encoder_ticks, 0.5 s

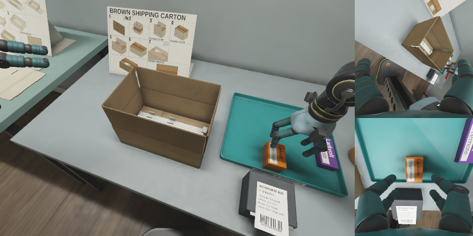R joints 94 86 -93 128 -89 91 -29, 364 -322 129, 0 0 -100, -31 -95 0, 68, tips 19 -42 131, 19 42 131, -19 42 131, -19 -42 131. L joints 125 96 -89 122 -59 90 -32, 372 301 330, 33 -47 -82, 28 -78 56, 112, tips 19 87 118, 19 -86 119, -19 -88 118, -19 88 118. Torso joints 614. Base. Head 0 52. Camera 127 0 548, 62 0 -79, 0 -100 0
3121,3024,990,3506,1037,3080,1715,68,19,-42,131,19,42,131,-19,42,131,-19,-42,131,3475,3145,1037,3442,1380,3068,1679,112,19,87,118,19,-86,119,-19,-88,118,-19,88,118,614,0,0,2048,2047,2636

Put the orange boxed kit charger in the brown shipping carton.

3046,3017,940,3497,957,2985,1712,68,19,-43,131,19,42,131,-19,43,131,-19,-43,131,3475,3145,1037,3442,1380,3068,1679,112,19,87,118,19,-88,118,-19,-88,118,-19,88,118,614,0,0,2048,2047,2636
